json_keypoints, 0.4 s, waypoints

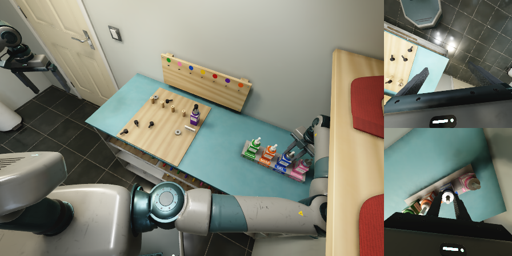R 288 -841 128, 0 0 -100, -94 -35 0, 35. L 640 288 307, 0 0 -100, 0 100 0, 128. Base. Camera -26 -279 894, 56 -9 -82, -11 -99 4
{"right": {"points": [288.1, -841.0, 248.1, 314.2, -830.9, 128.3, 262.8, -850.4, 128.0]}, "left": {"points": [640.4, 288.3, 426.9, 640.1, 362.3, 306.9, 640.2, 214.3, 306.8]}, "base": [0.0, 0.0, 0.000]}

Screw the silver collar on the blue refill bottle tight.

{"right": {"points": [289.2, -841.4, 247.5, 307.3, -856.8, 127.3, 270.2, -824.9, 127.6]}, "left": {"points": [640.2, 288.5, 427.0, 640.0, 362.4, 307.0, 640.1, 214.4, 307.0]}, "base": [0.0, -0.2, 0.000]}
